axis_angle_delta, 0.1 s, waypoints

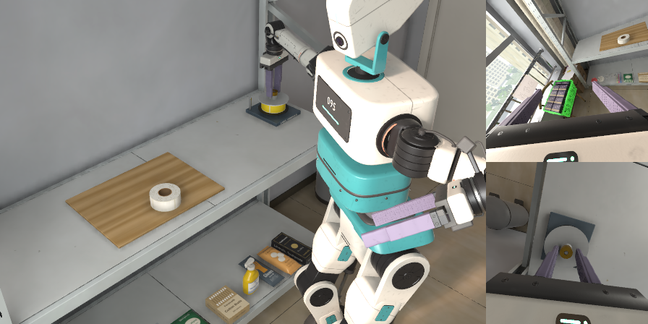R 17 -792 845, 0 0 -100, 81 59 0, 43. L 274 472 1226, 79 -35 -50, -57 -73 -39, 128. Base. Camera 727 1168 1904, -24 -80 -56, -96 29 0

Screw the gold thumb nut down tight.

right position: 0.0 0.0 0.0; rotation: 0.00 0.00 1.00 28.0
left position: 0.0 0.0 0.0
base: 0.1 0.0 0.0
